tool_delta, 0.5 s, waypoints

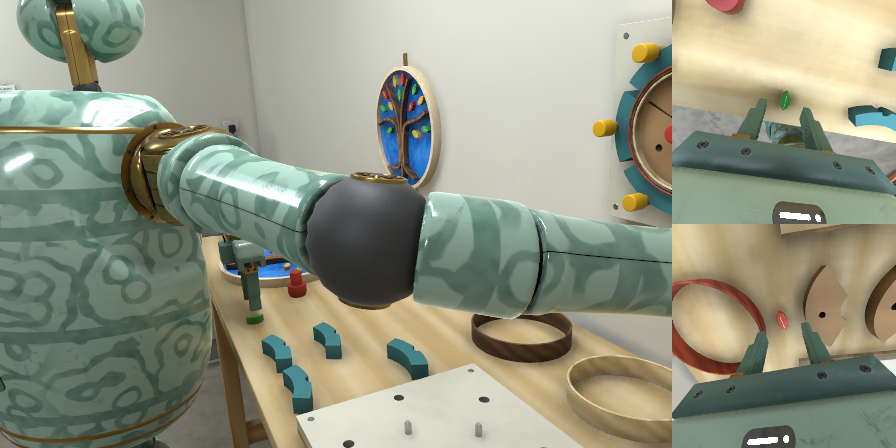R 303 367 343, 1 100 0, -89 0 -46, 48. L -183 367 889, 0 100 0, 34 0 -94, 48. Base. Camera 416, -2 26 97, 100 8 0

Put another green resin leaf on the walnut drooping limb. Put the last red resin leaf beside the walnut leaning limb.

R505499503499499489482 L500501508500500500482 B500500500
